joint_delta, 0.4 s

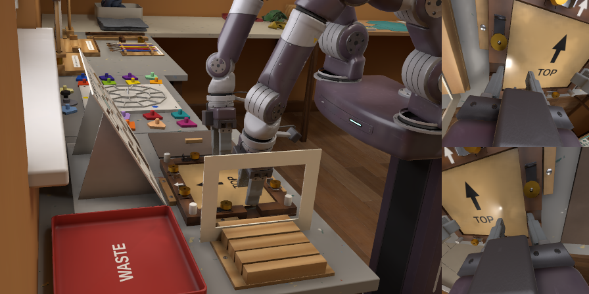R joints -7 24 42 92 36 25 -26, 418 -88 44, 0 25 -97, 0 -97 -25, 50. L joints -4 23 43 90 33 26 -27, 418 110 45, -1 -24 -97, 0 -97 24, 50. Torso joints 678. Base. Camera 804 1054 549, -30 -88 -37, -95 29 6

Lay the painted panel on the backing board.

R499514511486514491486500 L501511511489513490485500 B500500500
